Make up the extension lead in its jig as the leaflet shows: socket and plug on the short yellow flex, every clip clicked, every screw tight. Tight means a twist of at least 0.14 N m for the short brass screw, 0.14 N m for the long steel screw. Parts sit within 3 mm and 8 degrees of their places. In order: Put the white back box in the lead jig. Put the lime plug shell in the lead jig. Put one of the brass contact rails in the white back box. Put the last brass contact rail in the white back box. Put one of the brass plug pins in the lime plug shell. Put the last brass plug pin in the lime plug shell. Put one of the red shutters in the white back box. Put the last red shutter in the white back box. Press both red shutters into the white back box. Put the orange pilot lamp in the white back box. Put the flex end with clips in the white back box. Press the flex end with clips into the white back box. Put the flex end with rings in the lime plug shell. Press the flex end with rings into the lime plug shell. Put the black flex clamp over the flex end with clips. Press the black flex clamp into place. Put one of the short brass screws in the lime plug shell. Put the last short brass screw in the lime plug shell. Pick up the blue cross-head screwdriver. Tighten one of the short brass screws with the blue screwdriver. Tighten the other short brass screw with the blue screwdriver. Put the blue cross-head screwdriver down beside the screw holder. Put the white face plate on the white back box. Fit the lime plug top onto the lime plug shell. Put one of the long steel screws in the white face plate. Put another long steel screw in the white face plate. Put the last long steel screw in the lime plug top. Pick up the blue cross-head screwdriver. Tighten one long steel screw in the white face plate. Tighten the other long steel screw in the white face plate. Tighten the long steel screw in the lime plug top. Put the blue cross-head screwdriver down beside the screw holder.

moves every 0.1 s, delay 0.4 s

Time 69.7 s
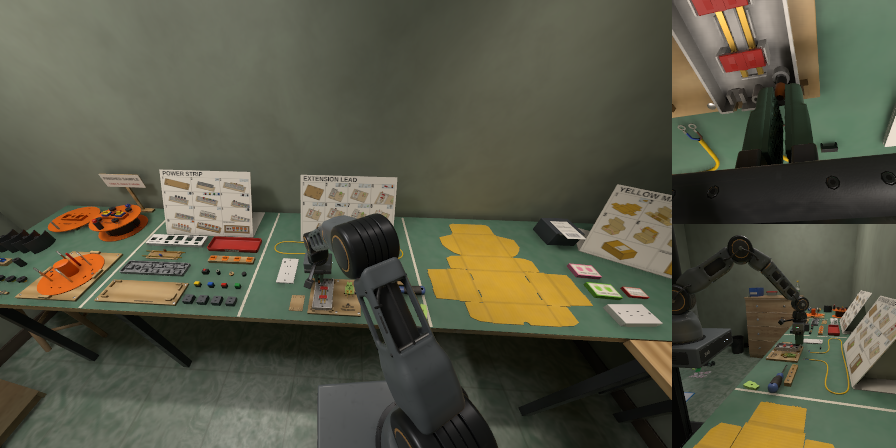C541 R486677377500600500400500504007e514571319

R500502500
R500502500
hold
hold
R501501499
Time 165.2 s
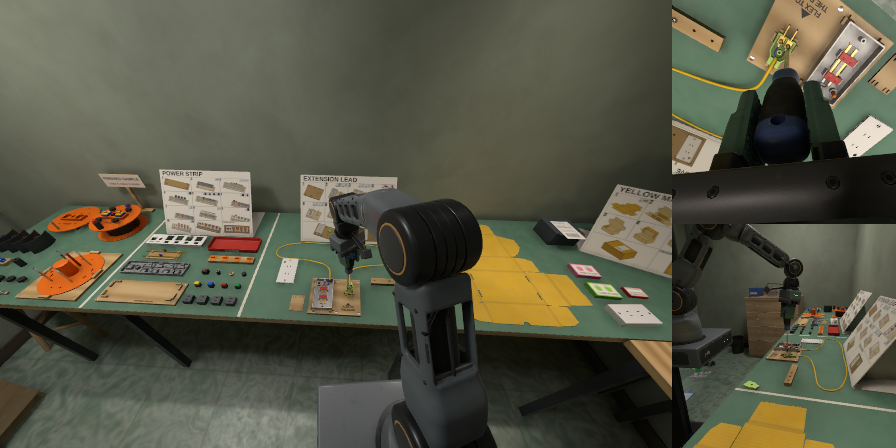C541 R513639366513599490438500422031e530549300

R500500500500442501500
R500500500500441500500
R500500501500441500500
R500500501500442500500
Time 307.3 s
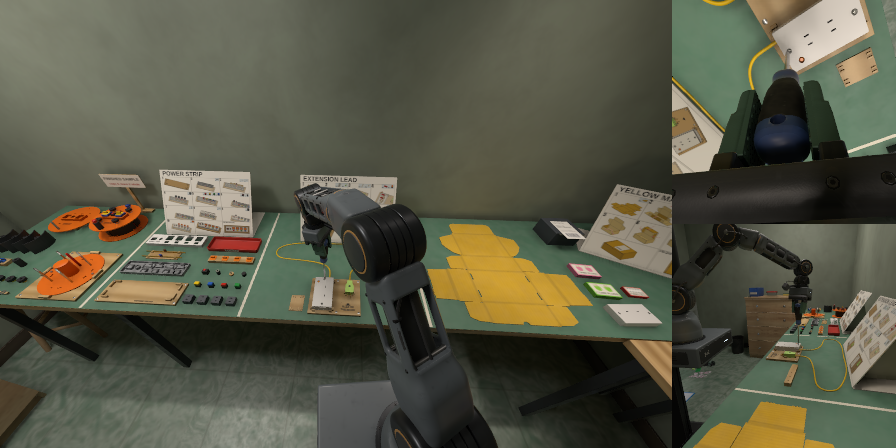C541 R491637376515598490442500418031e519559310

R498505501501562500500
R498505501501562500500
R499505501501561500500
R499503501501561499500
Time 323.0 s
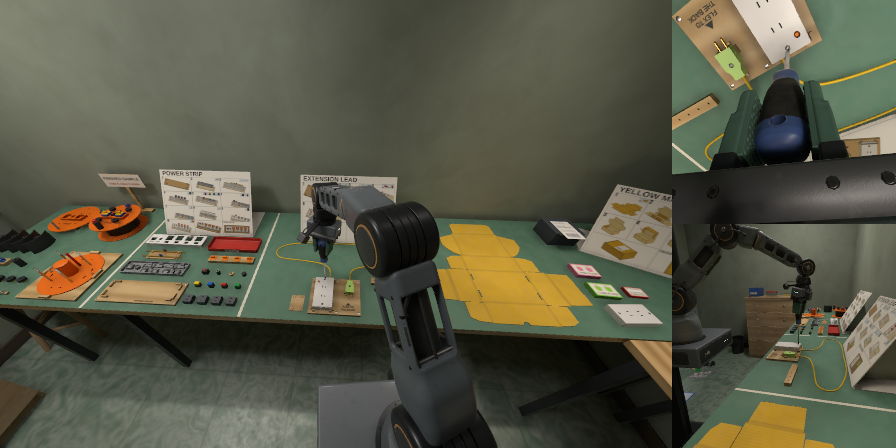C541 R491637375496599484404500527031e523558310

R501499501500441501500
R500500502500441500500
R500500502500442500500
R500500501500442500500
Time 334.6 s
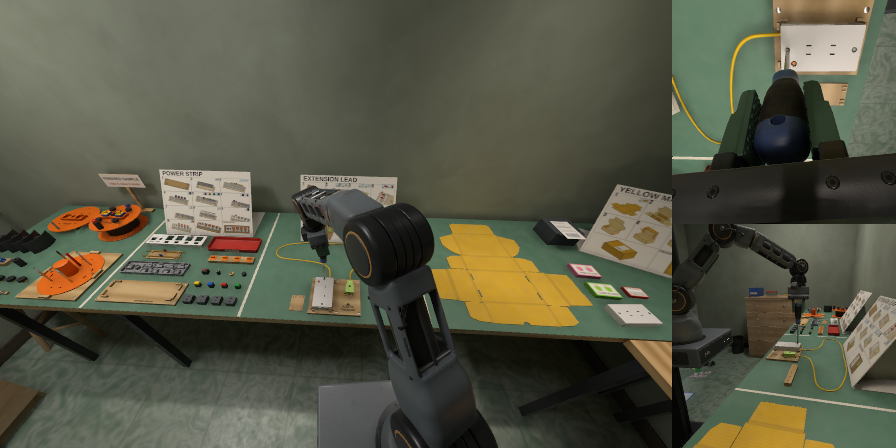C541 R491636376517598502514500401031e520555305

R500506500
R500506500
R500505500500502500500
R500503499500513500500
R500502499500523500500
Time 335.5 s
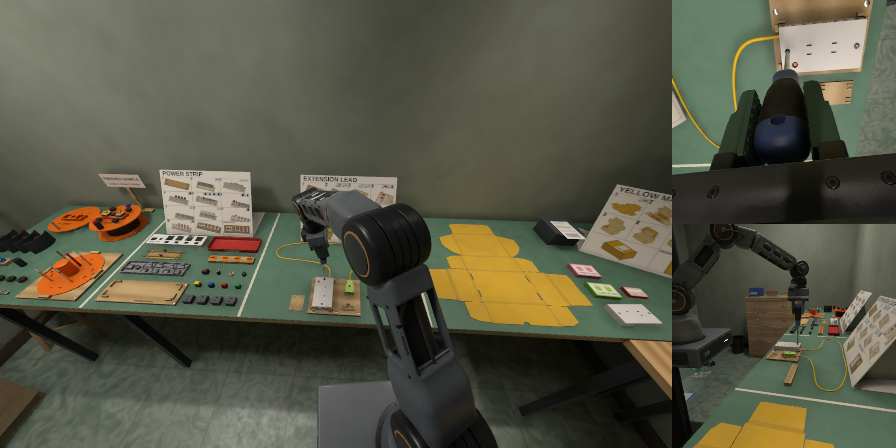C541 R491638376518598500497500400031e519556306

R500502499500514500500
R500502499500511501500
hold
hold
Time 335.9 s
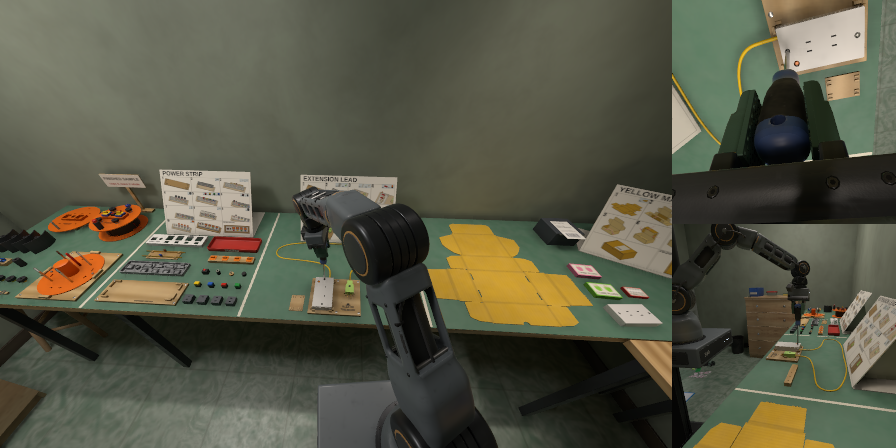C541 R491638376518598498487500401031e519557307

hold
R499502500500508500500
R499502500500514500500
R500502501500510500500
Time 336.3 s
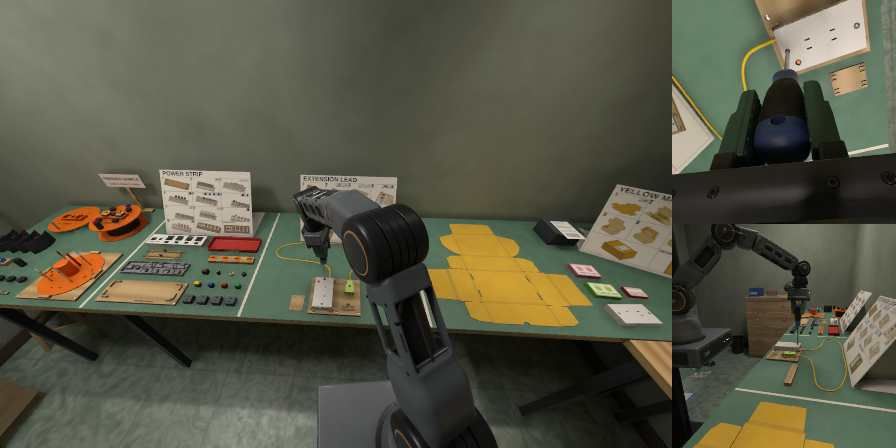C541 R491638375517598497479500402031e519557307

R500502500500504501500
hold
hold
R500503500500508500500
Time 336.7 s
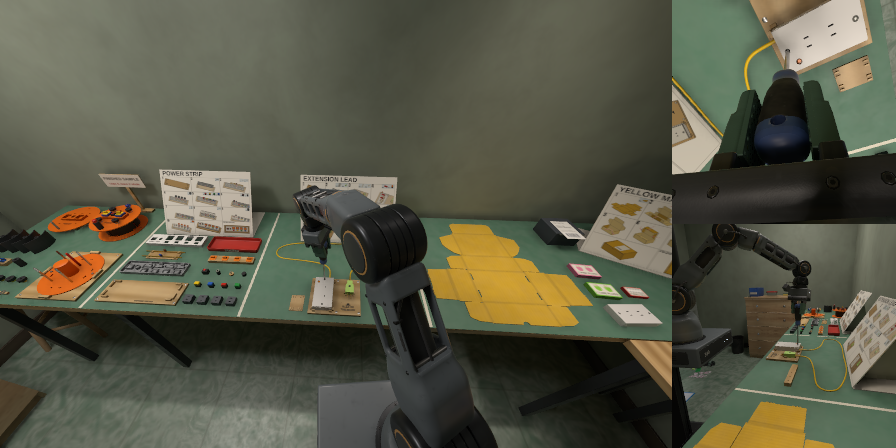C541 R491638375517598494468500405031e519558308

R500503500500514500500
R500503500500511500500
hold
hold
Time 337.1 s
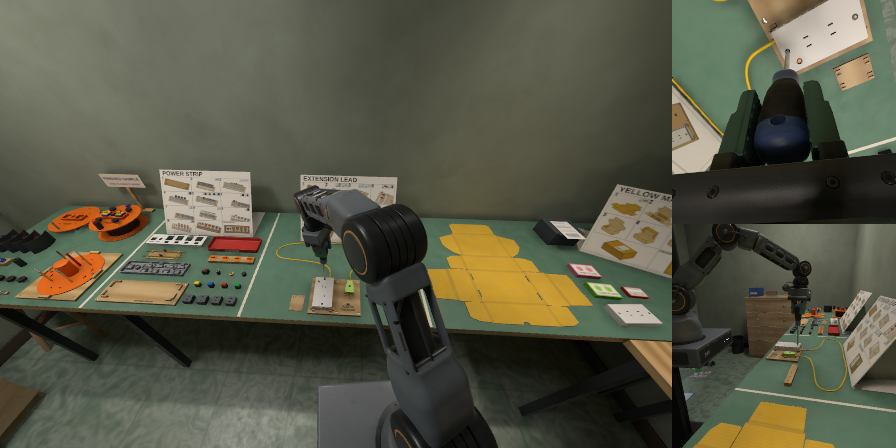C541 R491638375517598494464500407031e519558308

R500502500500500501500
R500502500500498501500
hold
hold
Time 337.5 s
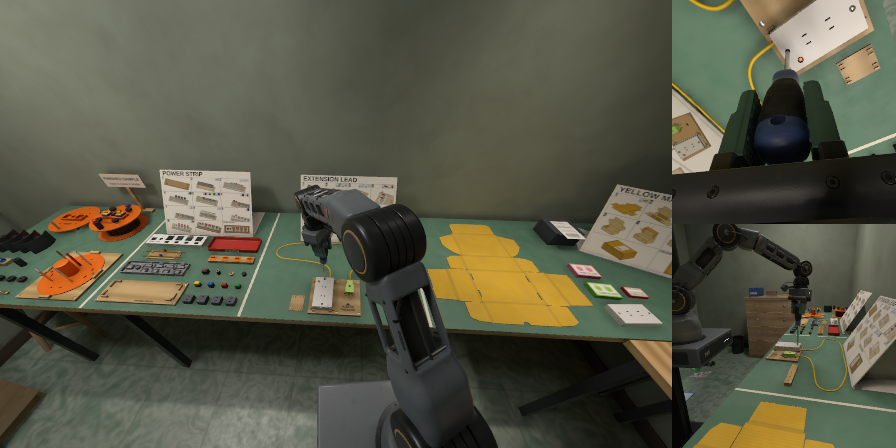C541 R491638375516598493457500410031e519558309

R499501501500495500500
R499501501500491500500
R500499500
R500497500
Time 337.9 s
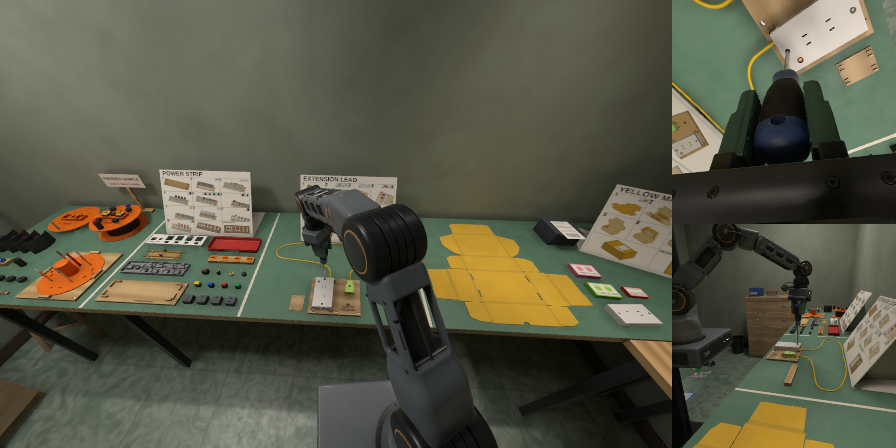C541 R491638375516598493459500409031e519558308

R500495500
R500494500500499500500
hold
R500498500
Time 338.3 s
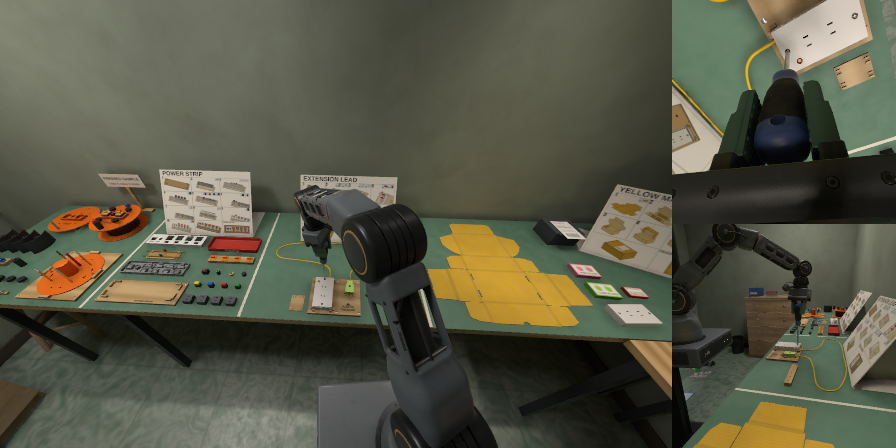C541 R491638375516598494466500406031e519558308

hold
hold
R507500498500486500500
R516500496500470500500
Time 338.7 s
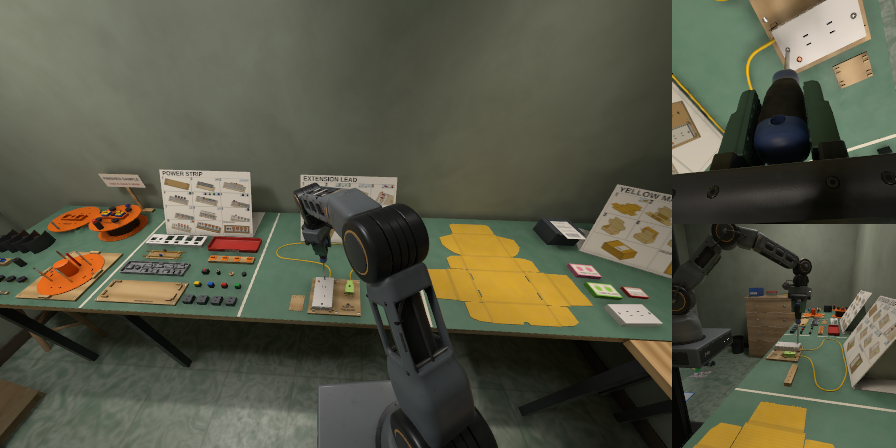C541 R491636375517598494467500406031e519557307

R524499494500456501500
R528499493500448501500
R529499493500444500500
R528499493500443500500
R528499493500443500500
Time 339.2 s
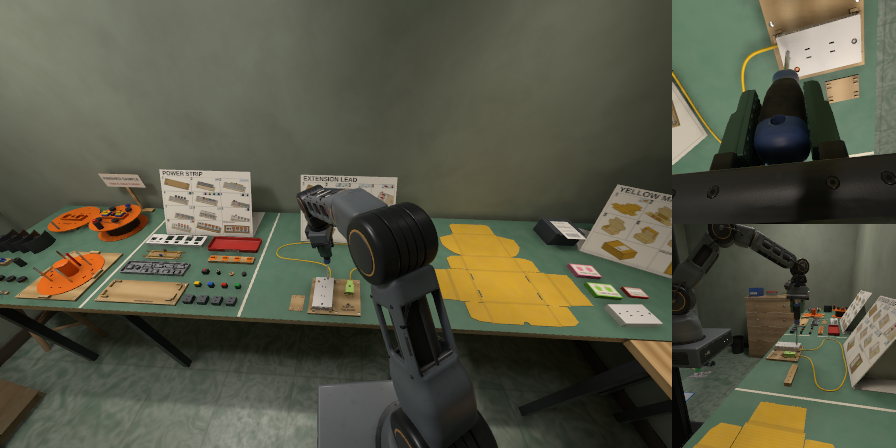C541 R497636374517599501506500400031e523553303

R527500493500446500500
R521502494500458500500
R514504496500472499500
R507503498500485499500
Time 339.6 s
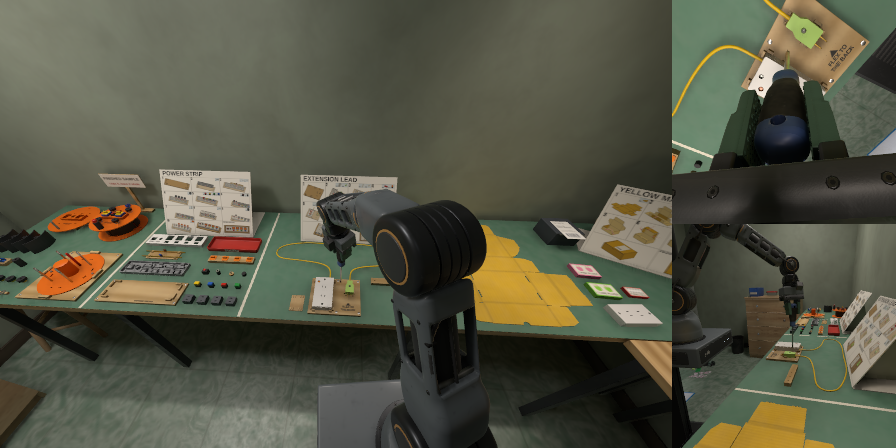C541 R508636372511599512571500430031e529548297

hold
hold
hold
R496501502
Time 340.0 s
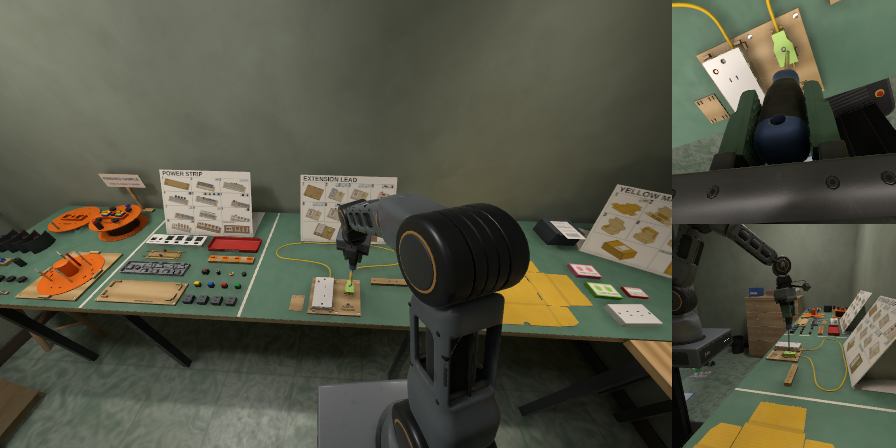C541 R516637369504598517598500479031e534544291

R493502503
R494504502
R498506500
hold
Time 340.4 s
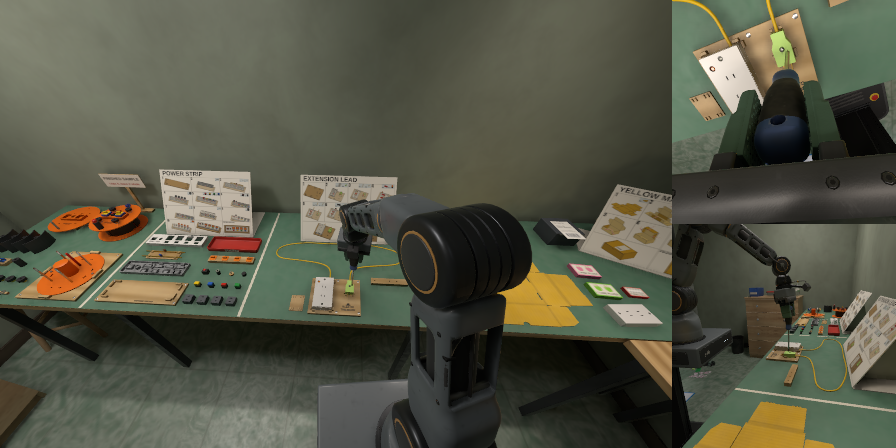C541 R516637370504598517598500479031e534544291

hold
R501502500499524500500
R501502500499549500500
R501502500500559500500
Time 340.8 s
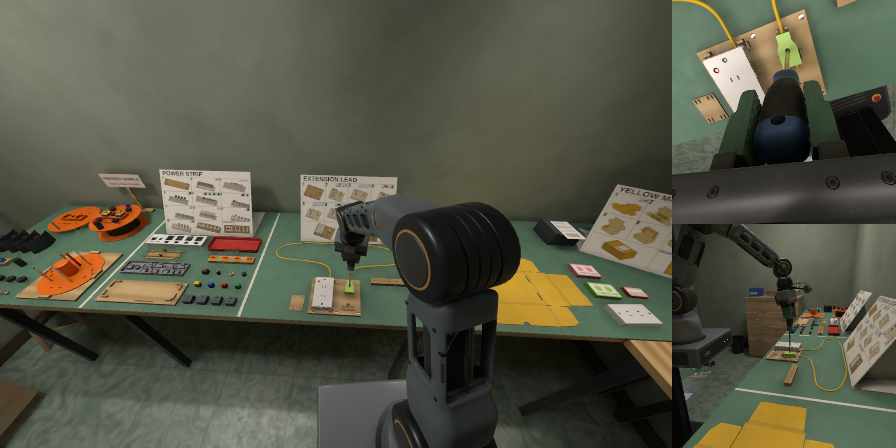C541 R514639370504598517598500480031e533545292

R501502499500560500500
R501502499500561500500
R501502499500561500500
R501502499500561500500
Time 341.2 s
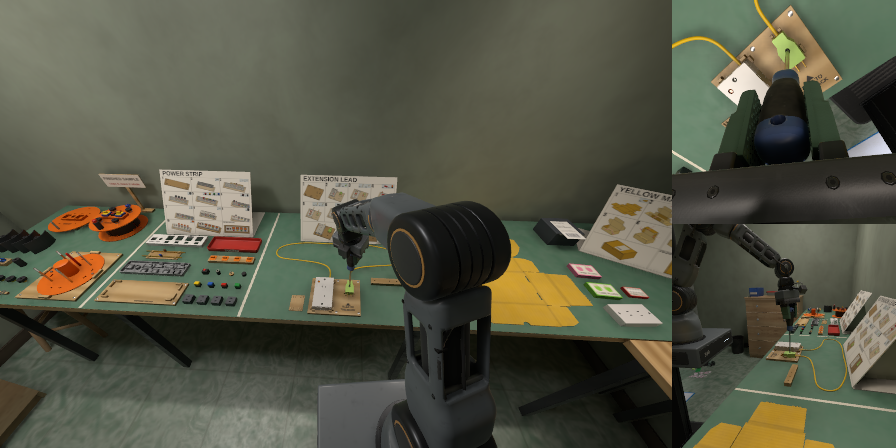C541 R515639370512598512571500430031e532546295

R501502499500561500500
R500502499500560499500
R500502499500560499500
R500502499500561499500
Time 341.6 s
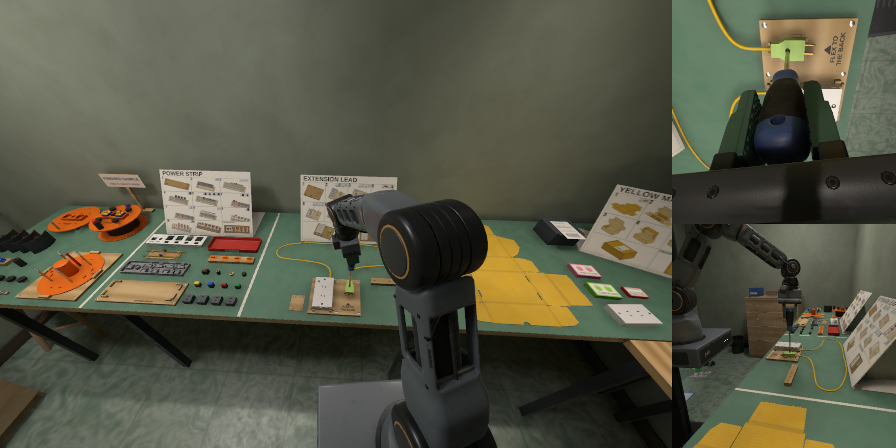C541 R515639370517599500501500400031e530548299

R500502499500561499500
R499502499500560499500
R499502499500560499500
R499502499500560499500
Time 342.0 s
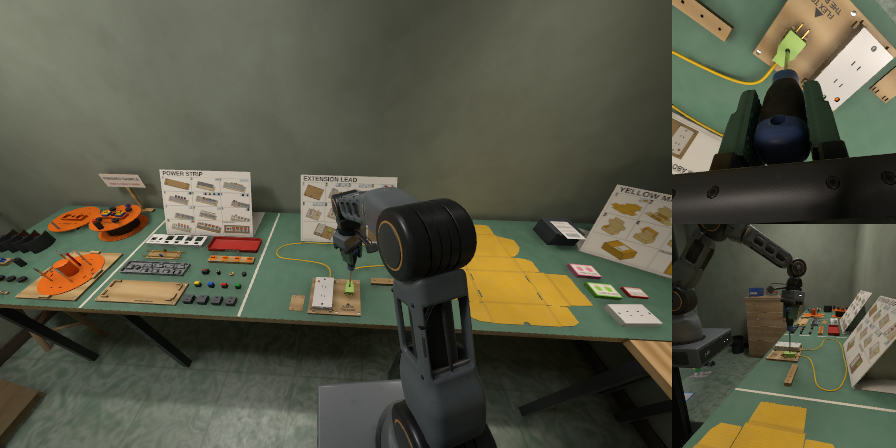C541 R515639369509598485416499446031e531551304

R499502500500561499500
R499502500500561499500
R499502500500561500500
R500502501499560500500
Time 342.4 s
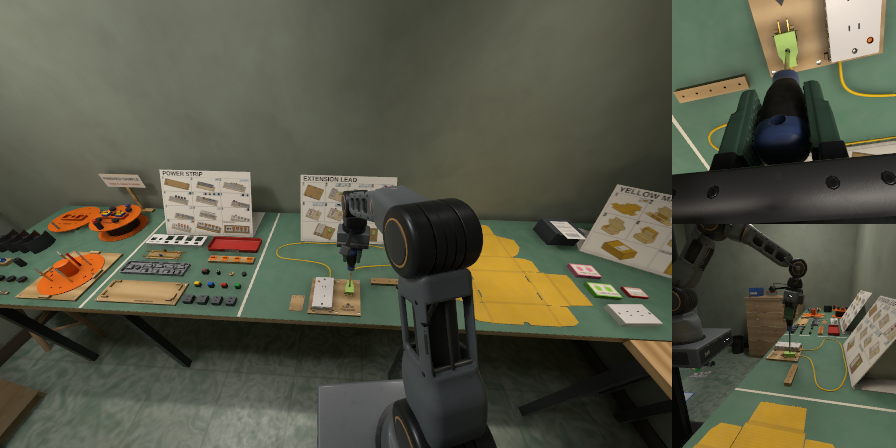C541 R514639369494599484405499531031e533551303

R500502501499560500500
R499502501499561499500
R499502500499557499500
R500502500499535500500
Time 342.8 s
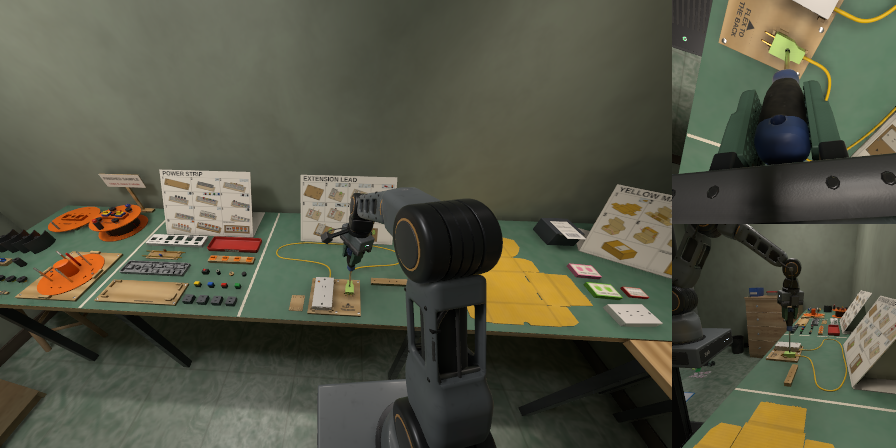C541 R514639369483598495465499594031e536548299

R500502500499513500500
hold
hold
R501499500499494500500
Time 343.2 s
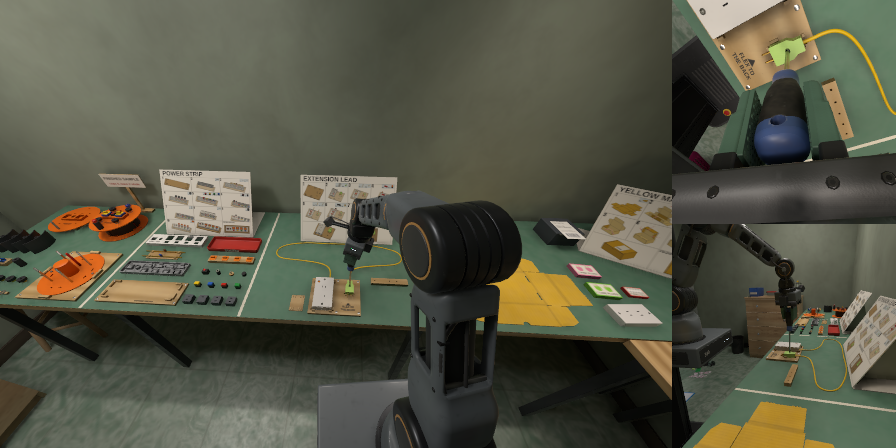C541 R514639370484598507538499593031e536546295

R501496500499485500500
R500495500500468500500
R500497499500451500500
R501499499500443501500
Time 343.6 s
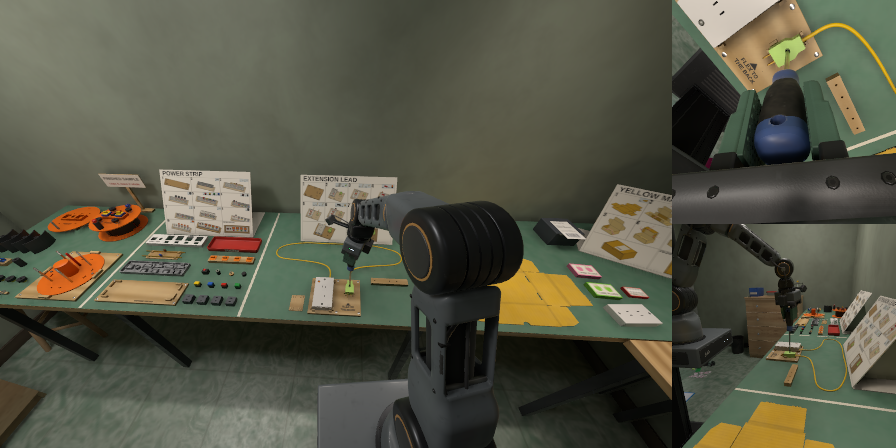C541 R513639370484598507539499592031e536546295

R501500500500441501500
R501499500500441500500
R501500499500442500500
R502500499500442500500
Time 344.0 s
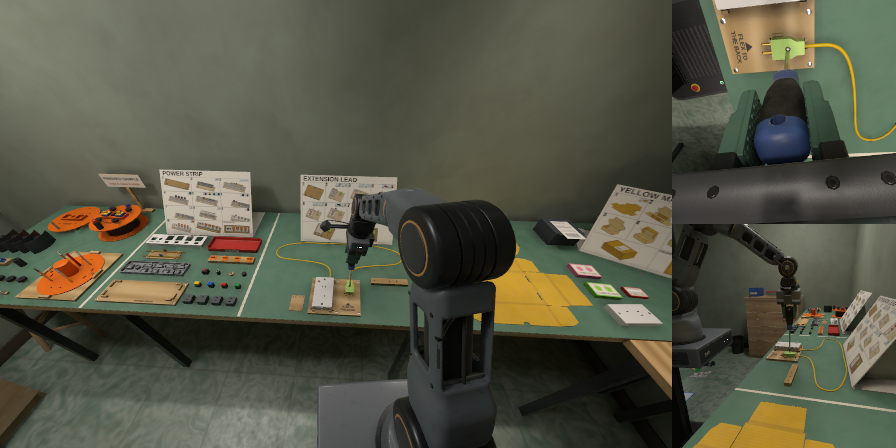C541 R514638369483599495474500597031e536547298

R502500500500441500500
R501499501500441500500
R501500501500442501500
R502500501500442501500
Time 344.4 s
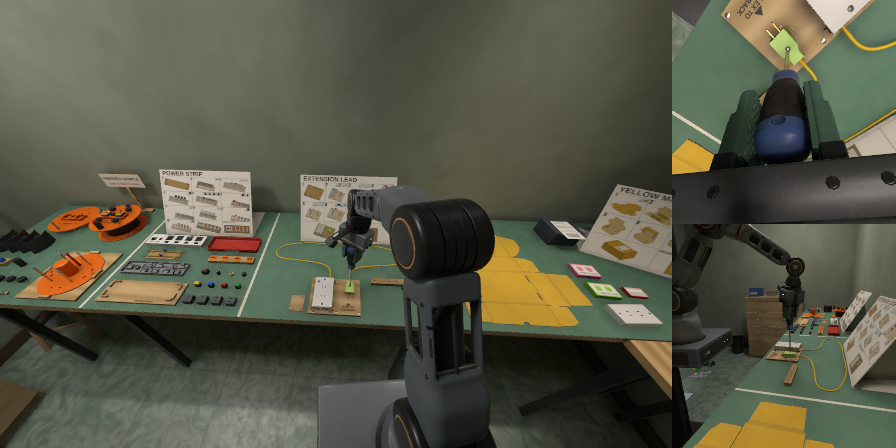C541 R514638369491598485415500552031e535550302

R502500501500442500500
R501500501500442500500
R500500501500441500500
R500500501500441500500
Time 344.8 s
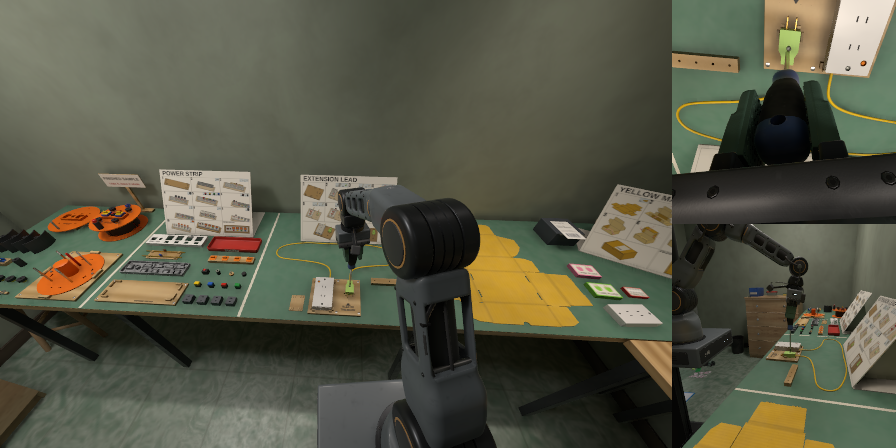C541 R515638370505599484405500468031e532551304

R500500501500442500500
R499499501500442500500
R499499501500441500500
R499500501500441500500
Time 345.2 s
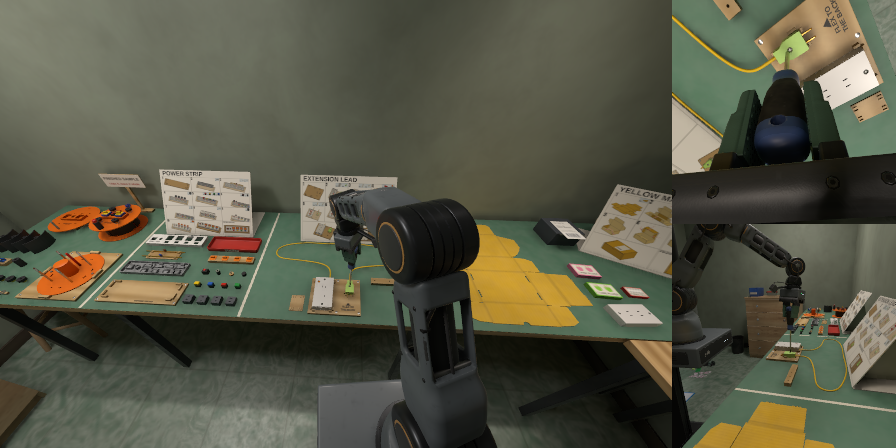C541 R515638370517598496475500403031e530549301

R499500501499442501500
R499500501499442501500
R499500500500445500500
R499503500500465500500
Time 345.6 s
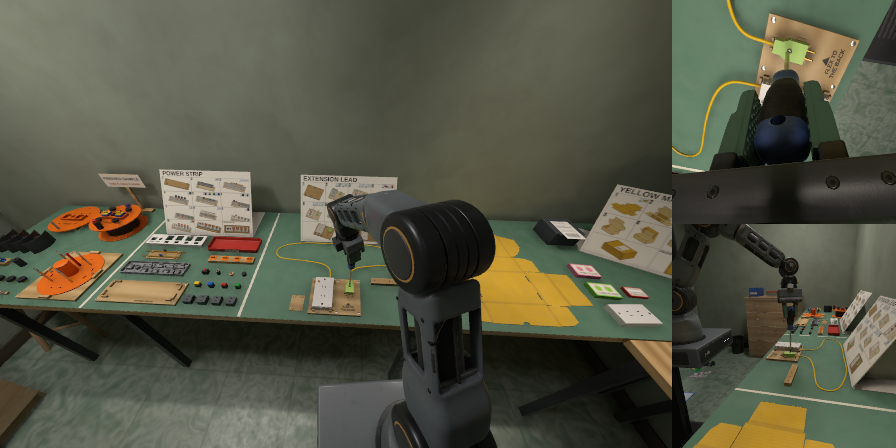C541 R515638371514598511558500419031e531547295

R500506500500492500500
R501505500500523500500
R501503500501547500500
R501503500500558500500
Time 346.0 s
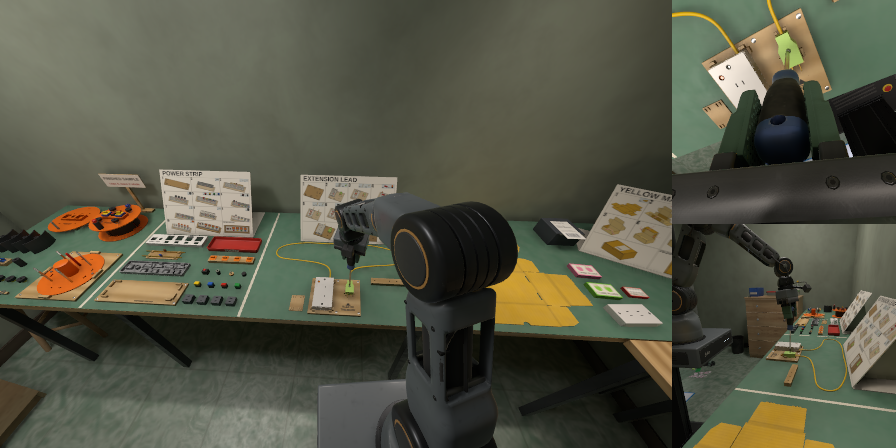C541 R514639371504598517598500478031e533545293

R501503500500561500500
R501502500501561499500
R501502499501561499500
R501502500501561500500
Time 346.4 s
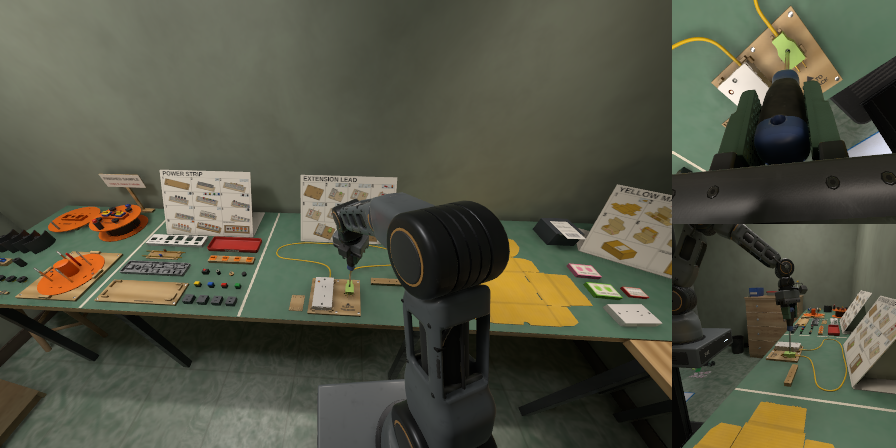C541 R515639371512599512571500430031e532546296

R501502499501561500500
R500502499501561499500
R500502499501561499500
R500502500501561499500
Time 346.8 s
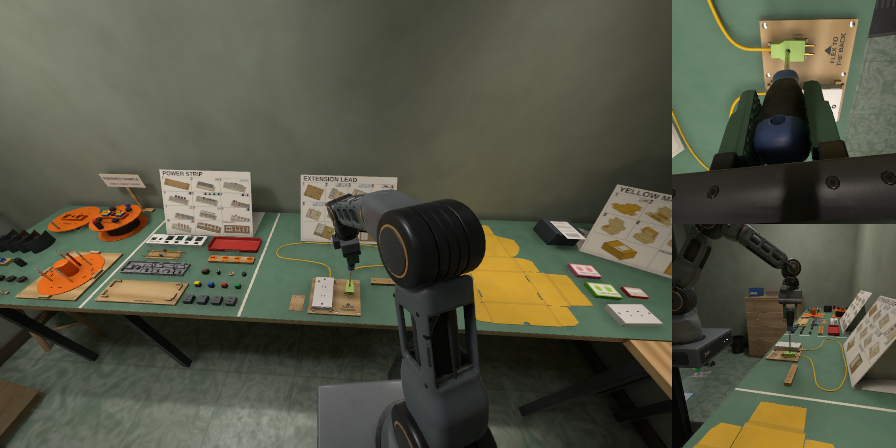C541 R515639370517598499501499400031e530549299

R500502500501561499500
R499502500501561499500
R499502500501561499500
R499502500501561499500
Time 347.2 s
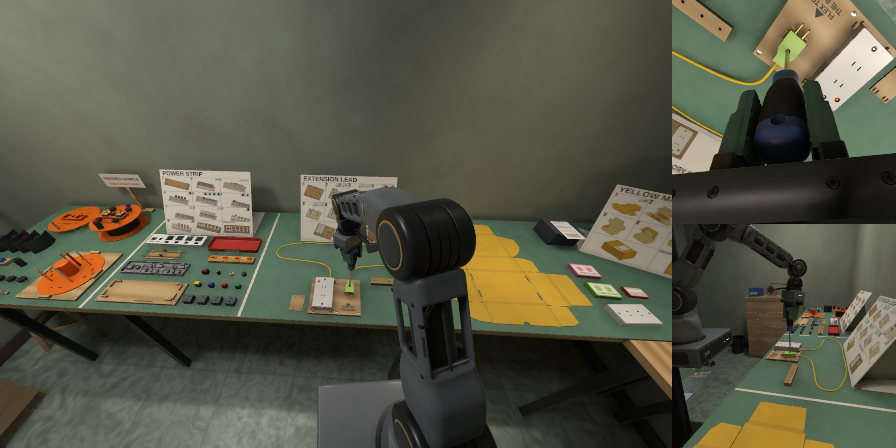C541 R515639370509598485416499445031e531552304

R499502501500562499500
R499502501500562499500
R499502501500561499500
R499503501500561498500
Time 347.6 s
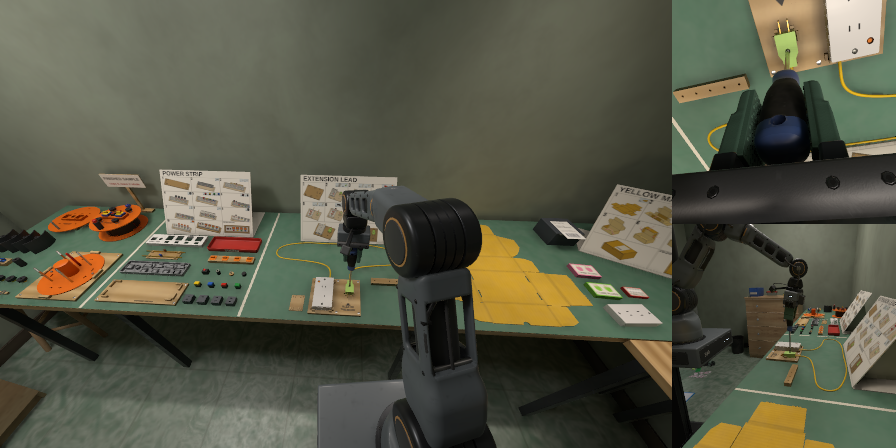C541 R514639369494598483405499531031e534551304

R499503502500561499500
R500503502500561499500
R500503501500557499500
R500503501500536499500
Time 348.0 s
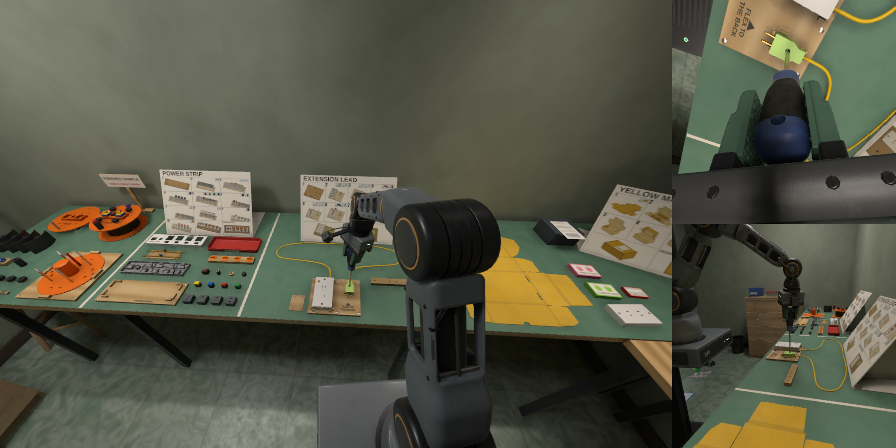C541 R514639370483598494465500594031e536548300

hold
R500503500500503500500
R500503500
hold
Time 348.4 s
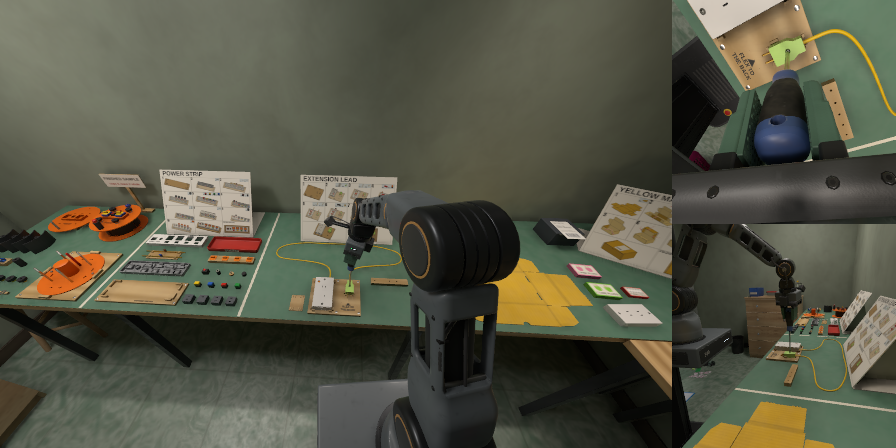C541 R514639370484598507538500592031e536546296

R500502500500499500500
R500499500500494500500
R500496500500486500500
R500495500500469500500
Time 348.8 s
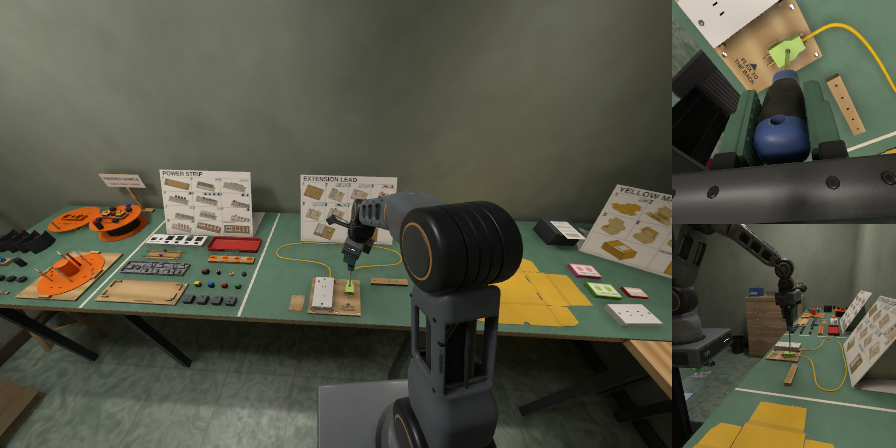C541 R514639370484598507540500592031e536546295

R499497499500451500500
R499499499500443500500
R500500499500442500500
R501500499500441500500
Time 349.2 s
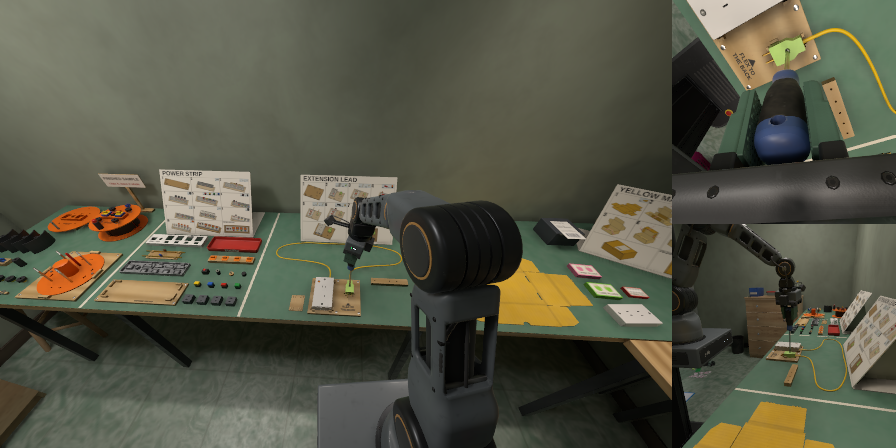C541 R514638370483598503516500599031e536546296

R501500499500441500500
R501500499500441500500
R502500499500442500500
R502500500499442500500
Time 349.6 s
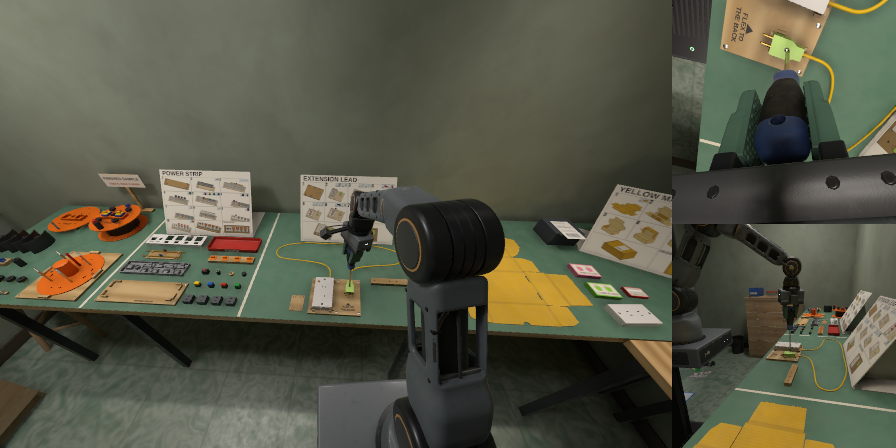C541 R514638370487599489436500577031e535549301

R501500500499441500500
R501500500500441501500
R502499500500442501500
R502499501500442500500
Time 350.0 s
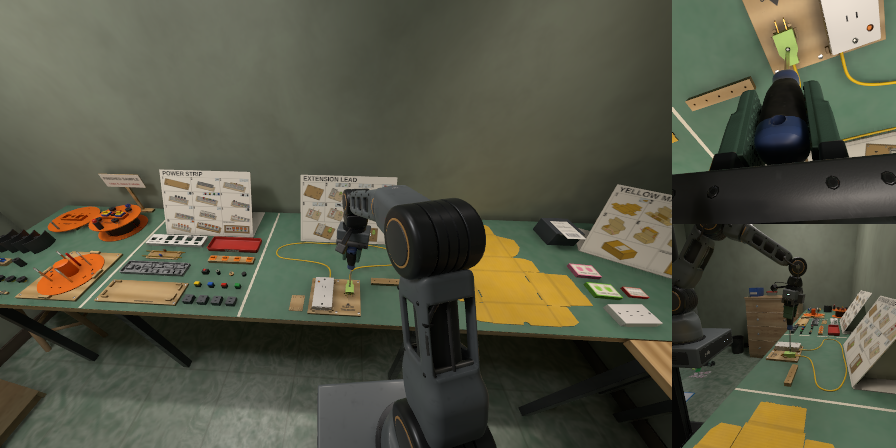C541 R514638369500598483400500500031e532551304

R501500501500442500500
R500500501500441500500
R501500501500441500500
R500500501500442500500
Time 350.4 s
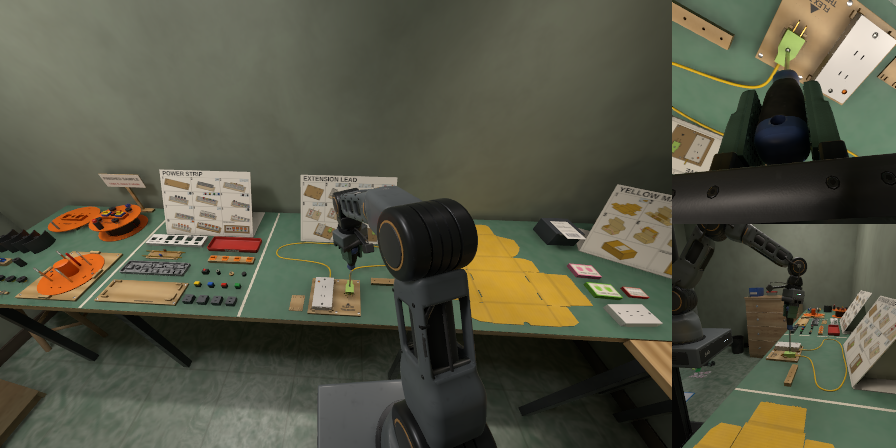C541 R515638369514598489436500423031e530551302

R500500501500442501500
R500500501500441501500
R500499501500441500500
R499500501500442500500
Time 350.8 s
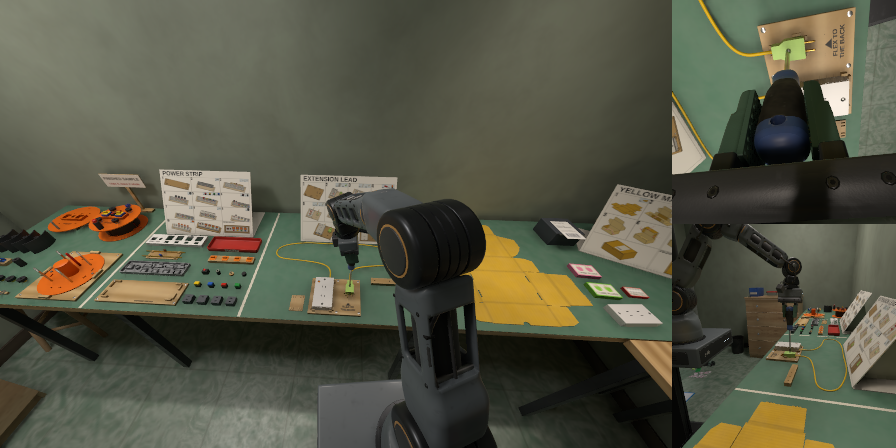C541 R515638370518598501508500400031e530549299

R499500501500446500500
R499503500500465500500
R500506500500491500500
R501505500499523500500
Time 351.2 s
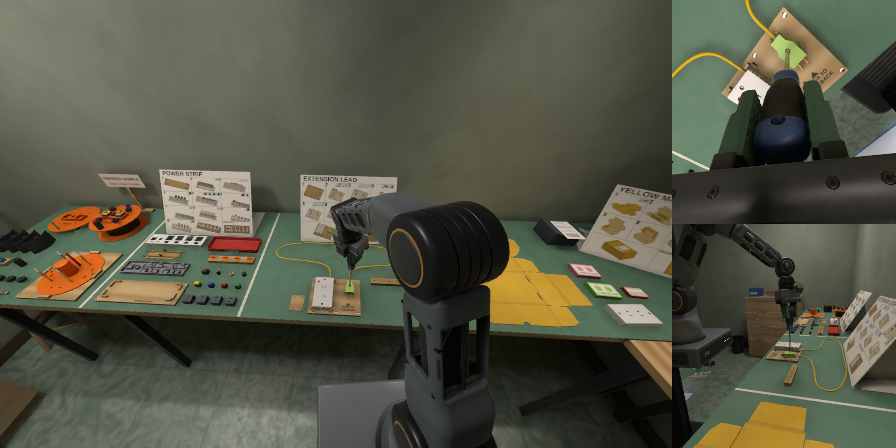C541 R515638370509598516587500451031e533545293

R501504500500547500500
R501503499500558499500
R501503499500561499500
R501503499500561500500
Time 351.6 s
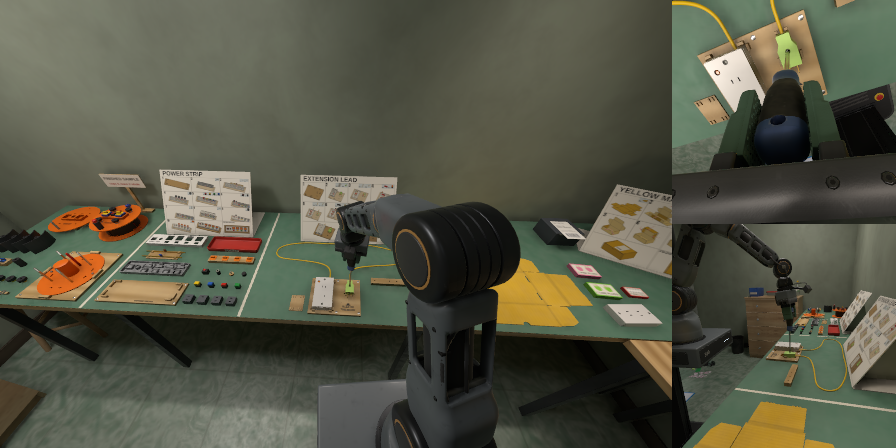C541 R515639371506598516594500465031e533545293

R501503499500561500500
R500502499500561500500
R499502499500561499500
R499502499500561499500
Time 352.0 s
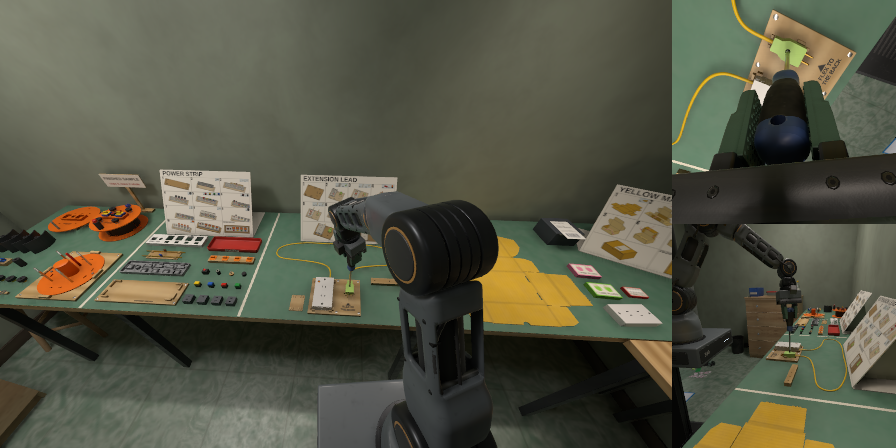C541 R515639370516598506534500406031e531548297

R499502499501561500500
R499502499501561500500
R499502500501561500500
R498502501500561500500
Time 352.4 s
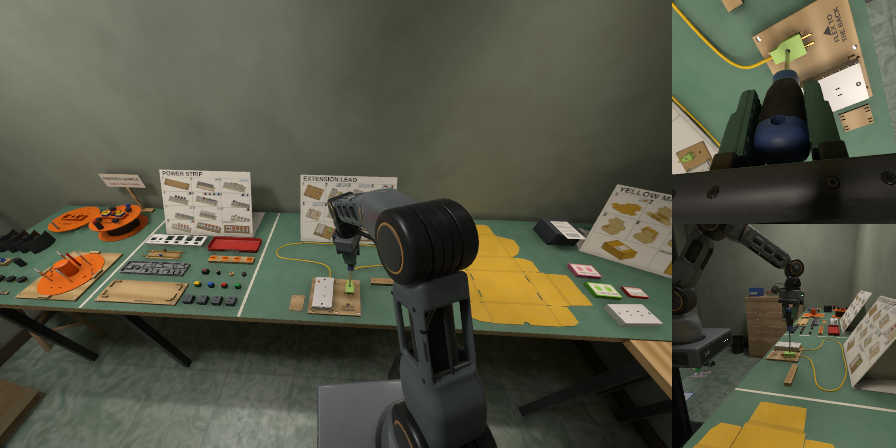C541 R515639370516598492458500409031e530550301

R499502501500561500500
R498502501501561499500
R499502501501561499500
R499502501500561499500
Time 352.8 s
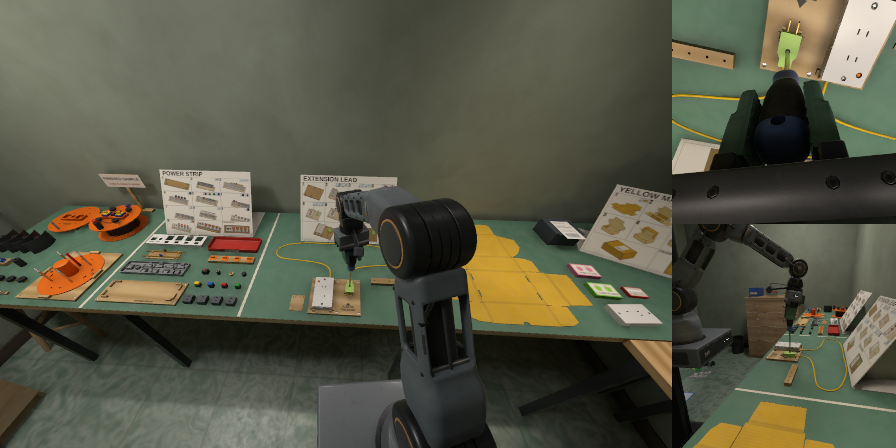C541 R514639369502598482401500488031e532552305

R500502502500561500500
R500503502500561499500
R499503502500561499500
R500503501500560499500
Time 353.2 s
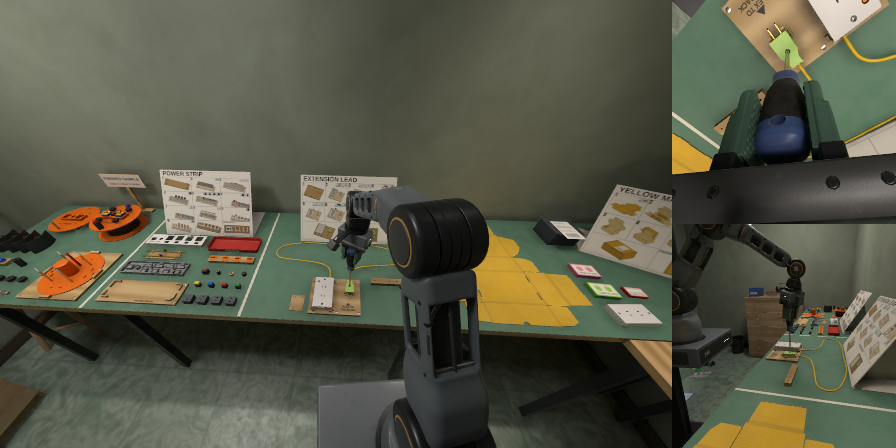C541 R514639370488598487428500570031e535550303

R500503501500556499500
R500503501500536499500
R500503501500514500500
R501503500500503500500
